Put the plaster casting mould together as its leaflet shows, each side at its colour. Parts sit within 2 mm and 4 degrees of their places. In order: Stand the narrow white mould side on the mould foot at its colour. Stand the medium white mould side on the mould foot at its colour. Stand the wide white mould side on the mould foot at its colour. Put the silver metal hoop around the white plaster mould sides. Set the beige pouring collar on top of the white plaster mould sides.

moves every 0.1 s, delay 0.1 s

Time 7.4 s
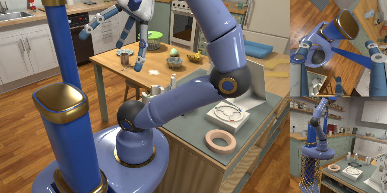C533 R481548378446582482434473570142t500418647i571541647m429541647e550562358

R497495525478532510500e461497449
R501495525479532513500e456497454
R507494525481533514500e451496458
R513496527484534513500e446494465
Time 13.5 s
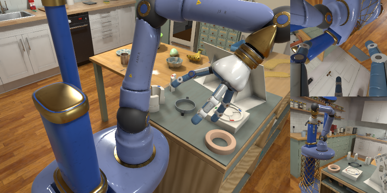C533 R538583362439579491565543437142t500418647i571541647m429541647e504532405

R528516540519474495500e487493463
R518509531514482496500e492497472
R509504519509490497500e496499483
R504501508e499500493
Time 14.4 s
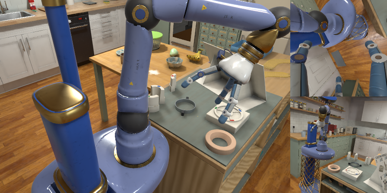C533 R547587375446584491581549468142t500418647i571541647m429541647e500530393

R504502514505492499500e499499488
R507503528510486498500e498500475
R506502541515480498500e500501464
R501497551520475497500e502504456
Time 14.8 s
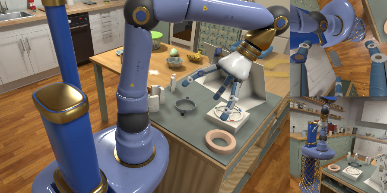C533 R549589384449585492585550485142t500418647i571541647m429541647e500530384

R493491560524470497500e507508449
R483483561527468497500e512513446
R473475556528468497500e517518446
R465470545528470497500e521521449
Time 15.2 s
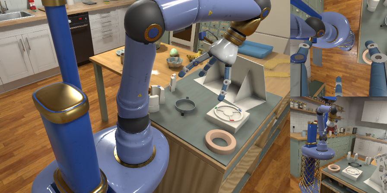C533 R546585405454589498584544532142t500418647i571541647m429541647e502532369

R462469531526473498500e523523455
R465471518522478500500e523522465
R472477510517483500500e520519475
R481485504511489501500e514514484
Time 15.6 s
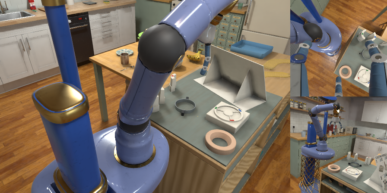C533 R531573420456589512564522574142t500418647i571541647m429541647e511541351

R491492501506495501500
hold
hold
hold
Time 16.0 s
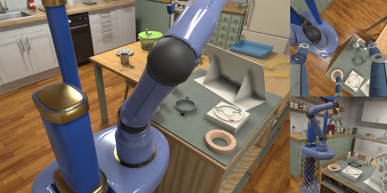C533 R526569421455588516556514582142t500418647i571541647m429541647e514545347

R500499501500501500500
R500496506500504499500
R501491513500510497500
R503484523501516495500
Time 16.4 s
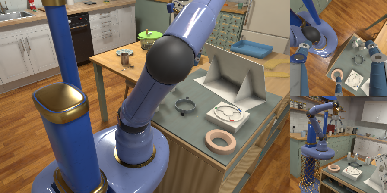C533 R527567424458588519562513578142t500418647i571541647m429541647e512543349

R505479532502521494500e475482521
R508476542503526493500e469479529
R512474552504531492500e469479537
R518474562505534493500e472481546
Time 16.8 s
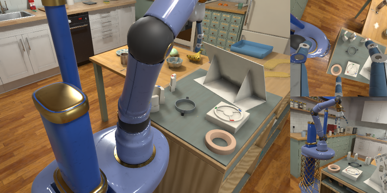C533 R530559438473591532583505556142t500418647i571541647m429541647e504537357

R526477571507536494500e477483555
R535481579508537496500e485487562
R544489582510536498500e496493565
R555498582513536501500
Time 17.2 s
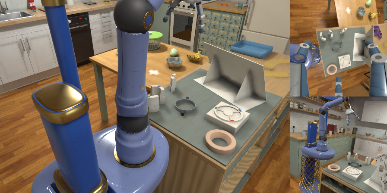C533 R545549473503588548600496501142t500418647i571541647m429541647e495529388

R566507580515536503500
R576515573516534506500e532513558
R585523563518533509500e543519549
R591528547521532511500e549523536
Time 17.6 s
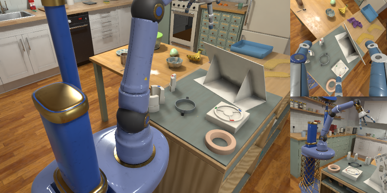C533 R576555504521579558588511453142t500418647i571541647m429541647e509535415

R591530533522530512500e549526527
R589531520522529513500e549527518
R583530508521526512500e546526509
R575527498519523511500e541525502
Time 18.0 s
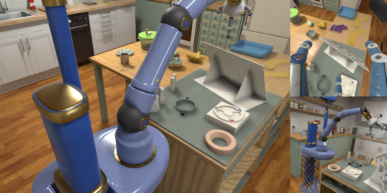C533 R613568514533567567557542430142t500418647i571541647m429541647e530547424

R563522492517519509500e534522498
R549517490514515507500e525517496
R535512491510511505500e517512496
R519506494506506502500
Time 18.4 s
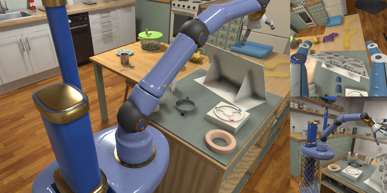C533 R635576511541558571535562429142t500418647i571541647m429541647e542556423

hold
hold
R500500501500500500500
hold
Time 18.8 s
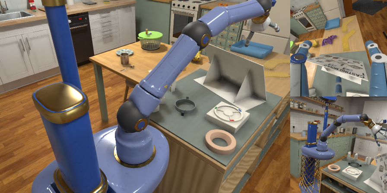C533 R637576510542556571533563430142t500418647i571541647m429541647e543556423

R497502501t500504500i497498500m503498500
R488506503499500499500t500509500i492495500m508495500
R477513507497498497500t500512500i490494500m510494500
R464522513491494493500t500510500i490495500m510495500
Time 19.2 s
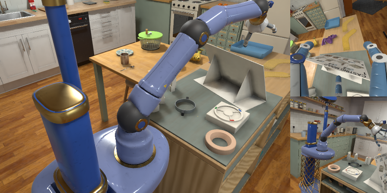C533 R632579512542557571535562429131t500426647i564536647m436536647e539552422

R455528516485489488500t500508500i491495500m509495500
R452529517480483484500t500506500i491495500m509495500
R453529516475479482500t500505500i491494500m509494500
R454529516473476481500t500506500i491494500m509494500
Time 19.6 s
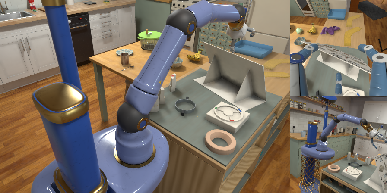C533 R613592518541566563562531428108t500436647i553531647m447530647e527545424

R454527517474475482500t500507500i490494500m510494500
R454527517475474483500t500508500i490495500m510495500
R455527517475474484500t500508500i490495500m510495500
R454528517475473485500t500508500i490494500m510494500
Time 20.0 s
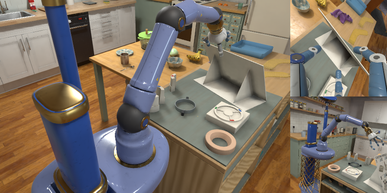C533 R593604525538577552588488454085t500445647i542524647m458524647e520545429

R454528517475472486500t500508500i490494500m510494500
R454529517475470488500t500508500i490494500m510494500
R454529517476470489500t500510500i495497500m505497500
R456529516477470490500t500512500i495497500m505497500
